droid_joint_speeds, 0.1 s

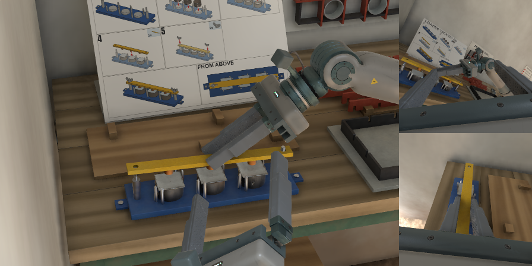R joints 44 23 -54 103 -123 55 -8, 638 82 79, 33 75 -57, 92 -40 0, 24. L joints -19 3 25 139 -88 60 -17, 436 194 190, 72 -67 14, -58 -50 64, 128. Torso joints 701. Base. Camera -111 658 740, 68 -49 -54, -60 -80 -1

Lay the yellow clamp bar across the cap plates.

[-0.04, 0.01, -0.01, 0.00, -0.02, -0.04, -0.02, 0.89, 0.00, 0.00, 0.00, 0.00, 0.00, 0.00, 0.00, 0.00, 0.000, 0.000, 0.000, 0.00]
